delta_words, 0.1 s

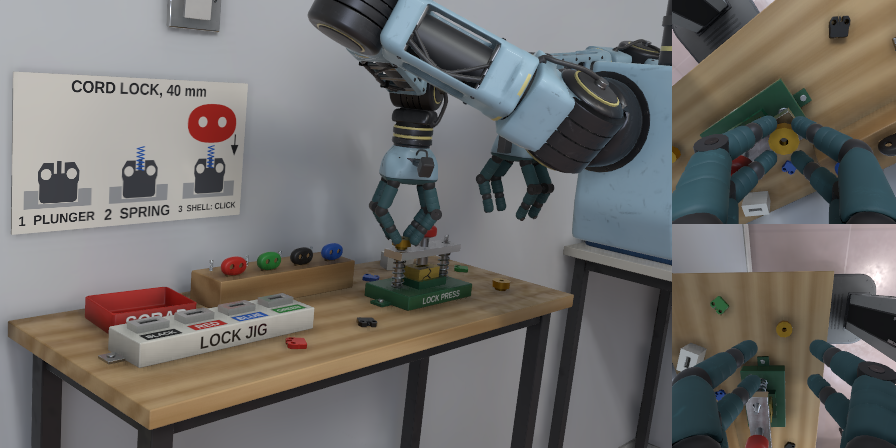R 311 218 1372, 0 100 0, 70 0 -71, 46, tips 19 -31 131, 19 31 131, -19 31 131, -19 -31 131. L 124 252 1246, 0 100 0, -98 0 -19, 12, tips 18 14 131, 19 -14 131, -19 -14 131, -19 15 131. Base. Camera 360, 2 19 98, 100 -9 0

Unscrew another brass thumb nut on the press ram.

R right 0 open 1t500500500i500500500m500500500r500500500 L up 3 cw 42 open 1t500501500i500500500m500500500r500501500 B500500500
